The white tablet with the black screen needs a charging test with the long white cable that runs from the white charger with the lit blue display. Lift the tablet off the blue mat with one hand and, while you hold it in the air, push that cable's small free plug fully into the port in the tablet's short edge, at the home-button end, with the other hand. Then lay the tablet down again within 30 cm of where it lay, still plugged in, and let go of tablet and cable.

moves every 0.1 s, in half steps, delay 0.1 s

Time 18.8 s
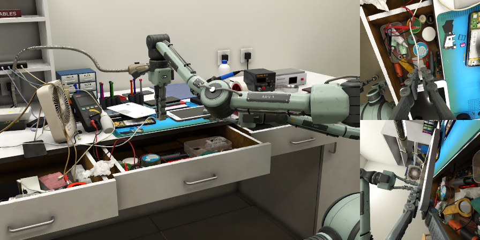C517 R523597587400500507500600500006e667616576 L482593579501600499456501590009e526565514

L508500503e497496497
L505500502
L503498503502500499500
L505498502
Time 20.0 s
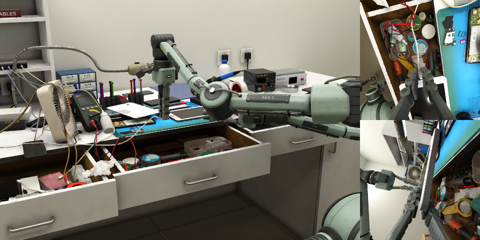C517 R523597587400500507500600500006e667616576 L485593580499600499455501589009e525565512

R484496483 L520498510
R483496482 L523498511
R483496482501494502500
hold
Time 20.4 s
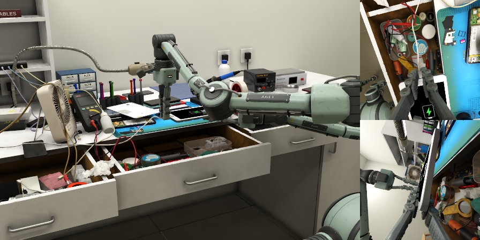C517 R523597586400500507500600500006e667616576 L486593580498600499455500589009e525565512

R487494486 L516498510
R492494493500496500500 L512498508
R496494495500498500500 L506498504
R499496498501500502500 L500498500
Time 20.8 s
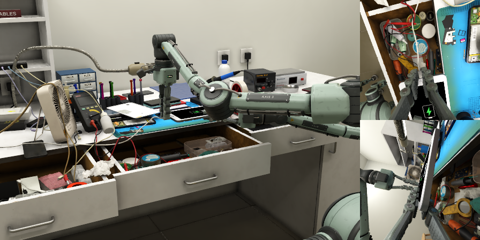C517 R523597587400500507500600500006e667615577 L486593580499600499455501590009e525565512

R500498500
R501498502501500502500 L497500499
hold
hold
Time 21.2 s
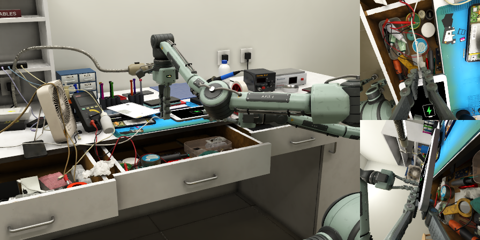C517 R523597587400500507500600500006e667615576 L486593580501600500456501590009e525565513

hold
L499500498500500500521
hold
R503498501
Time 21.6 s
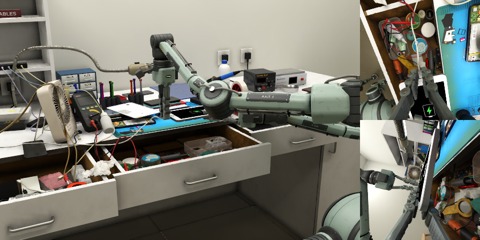C517 R523597587400500507500600500006e667615577 L486593580501600500456501590009e525565512

hold
hold
hold
hold
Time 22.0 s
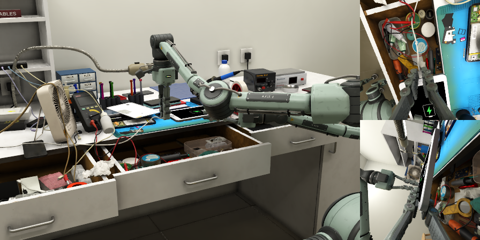C517 R523597587400500507500600500006e667615577 L486593580502600500456501590009e525565512

hold
hold
hold
hold
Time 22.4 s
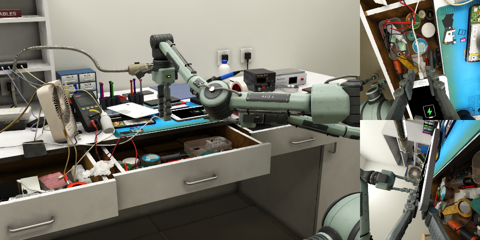C517 R524597587400500507500600500006e667616576 L485593580501600500456501590031e525565512

hold
L500496500
L498484501
L497468497e497470503
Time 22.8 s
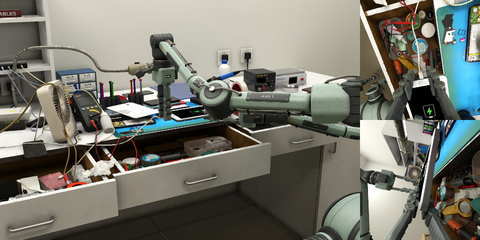C517 R524597587400500507500600500006e667616576 L485593580501600500456501590030e525564512

L494450492e493452494
R500498500e502502499 L490436483500500500512e491440486
R497500512500500500500e499488512 L483436459e485440463
R492504526500500496500 L480440437500500500524e477448440
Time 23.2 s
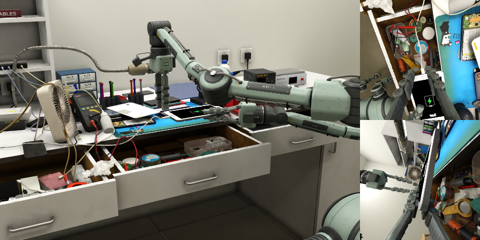C517 R523597587400500507500600500006e667616576 L484581577501600500457501590031e524555511

R486508542500500491500 L477444422e475448428
R481508555500500491500 L478446424500500500518e483450429
R481510559500500491500 L482456438e490458445
R482512557499500489500 L489470457e496472467
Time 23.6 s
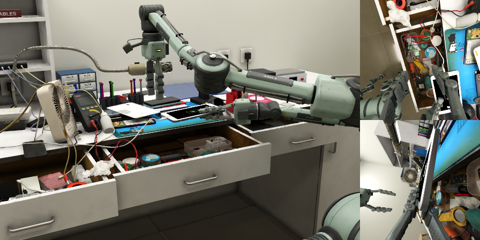C517 R520599597400507507506600500006e666605585 L479569561501600500456500590060e520543496

R484516551499500489500 L494484477e499486483
R490518544501502493500
R495524531500502496500
R499532518
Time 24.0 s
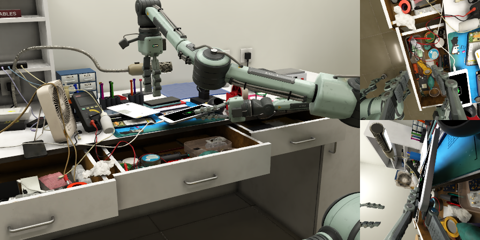C517 R517603608401513507513599499006e662586593 L477566556501600500456501590060e519539491

R501526511
R501518506
R501514502
R503516501500500500524
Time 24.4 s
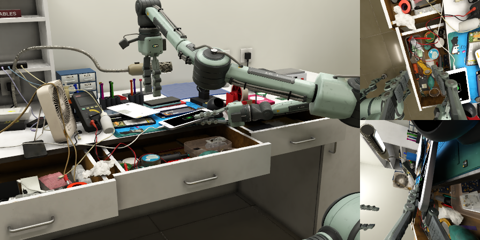C517 R517608610401513507513599499006e660582594 L477566556501600500456501590060e519539491

R503518501
R503520501
R503522501
R501512502
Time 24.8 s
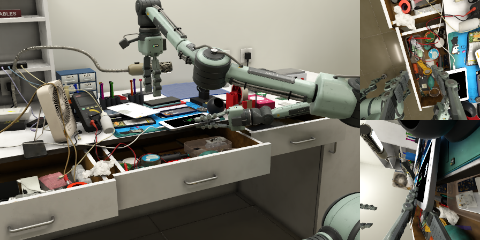C517 R517612610401513507512599499015e660583593 L477566556501600500456501590060e519539491

R500508500
R500506500
R500506500
hold
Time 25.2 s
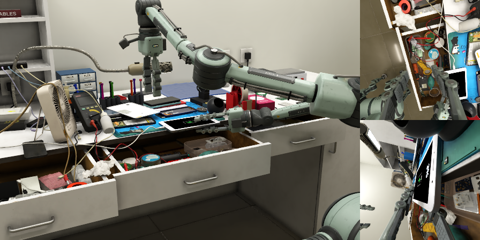C517 R517614610401513507513599499030e659583593 L478566556501600500456501590060e519539491

hold
hold
R507500486
R512500468
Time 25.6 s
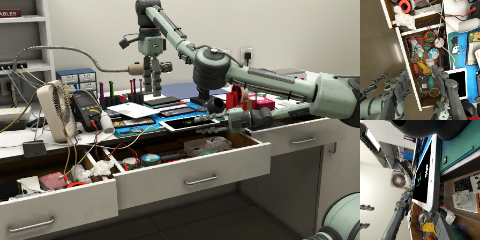C517 R518614610401514507514599499030e659583593 L477566556501600500456501590060e519539491

R520502453
R522496448
R504484465
R478474477
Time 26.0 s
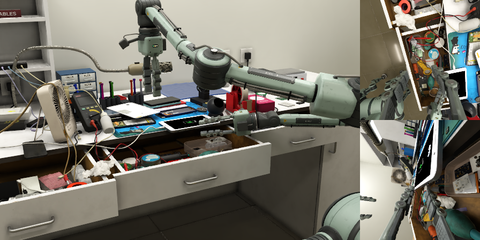C517 R521613600401514507514599499030e666603586 L478566556501600500456501590060e519540492

R472478491
R477488506
R482494519
R483496525
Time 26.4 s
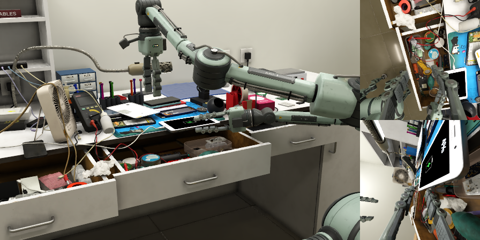C517 R516609599401514507514599499030e661602584 L478566556501600500456501590060e519539492

R486500531
R486502533
R490500527
R495498522
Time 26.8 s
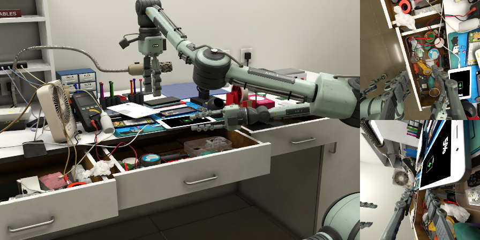C517 R513609604401513506513599499030e657588590 L477566556501600500456501590060e519540491

R506490508
R522476494
R539464484
R553452487
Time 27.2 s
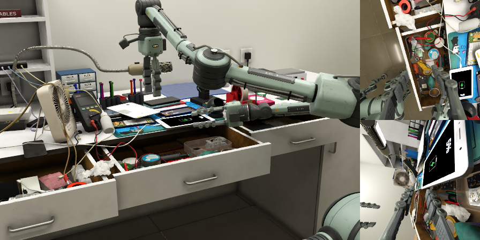C517 R516605604401514506514599498030e659589590 L477566556501600500456501590060e519540492

R557444485
R557442480
R556444479
R555446477
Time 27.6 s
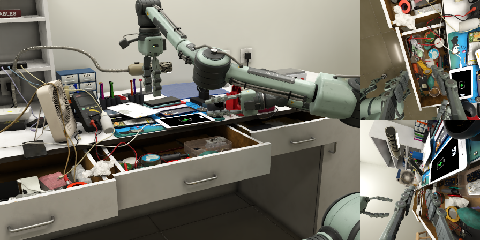C517 R529593601401514507514599499030e671603589 L478566556501600500456501590060e519539492

R545454479
R530468484
R515482489
hold
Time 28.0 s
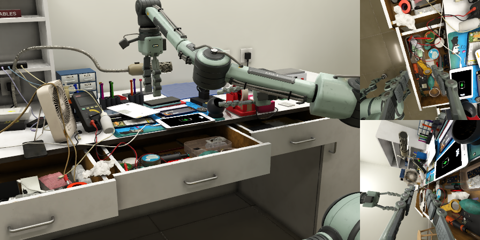C517 R538585598401514507514599499030e678605590 L478566556501600500456501590060e519539492

hold
hold
hold
hold
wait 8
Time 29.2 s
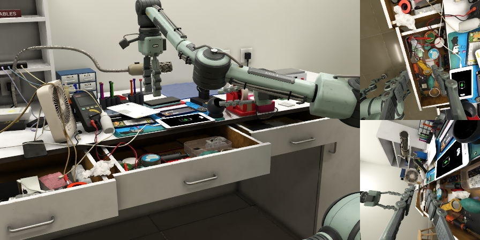C517 R538584597401514507514599499030e678605590 L478566556501600500456501590060e519540491

hold
hold
hold
hold
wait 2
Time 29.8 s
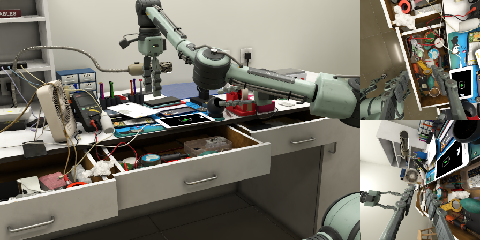C517 R538584597401514507514599499030e678605590 L478566556501600500456501590060e519540491

done
